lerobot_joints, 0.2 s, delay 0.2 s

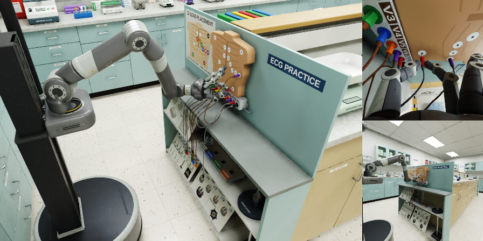R joints 15 56 22 105 55 -97 12, 814 -109 929, 87 -49 3, -9 -10 99, 5, tips 0 -15 175, 30 117 164, 0 13 178, -30 126 156. Torso joints 686. Base. Camera 135 -1157 1580, 32 77 -56, 92 -39 -2
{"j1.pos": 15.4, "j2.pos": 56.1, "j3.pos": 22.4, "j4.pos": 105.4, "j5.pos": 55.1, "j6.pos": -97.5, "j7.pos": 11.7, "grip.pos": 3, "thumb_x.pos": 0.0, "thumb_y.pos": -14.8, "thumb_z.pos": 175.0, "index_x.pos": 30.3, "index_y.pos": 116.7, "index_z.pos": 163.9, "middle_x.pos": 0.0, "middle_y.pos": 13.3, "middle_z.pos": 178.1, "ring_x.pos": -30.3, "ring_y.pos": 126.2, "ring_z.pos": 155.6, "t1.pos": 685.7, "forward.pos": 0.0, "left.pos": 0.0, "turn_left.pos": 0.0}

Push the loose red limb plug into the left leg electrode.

{"j1.pos": 15.0, "j2.pos": 56.7, "j3.pos": 22.2, "j4.pos": 103.7, "j5.pos": 54.6, "j6.pos": -96.2, "j7.pos": 10.7, "grip.pos": 0, "thumb_x.pos": 0.0, "thumb_y.pos": 12.8, "thumb_z.pos": 161.1, "index_x.pos": 30.3, "index_y.pos": 120.1, "index_z.pos": 161.0, "middle_x.pos": 0.0, "middle_y.pos": -30.2, "middle_z.pos": 151.3, "ring_x.pos": -30.3, "ring_y.pos": 126.5, "ring_z.pos": 155.4, "t1.pos": 685.8, "forward.pos": 0.0, "left.pos": 0.0, "turn_left.pos": 0.0}
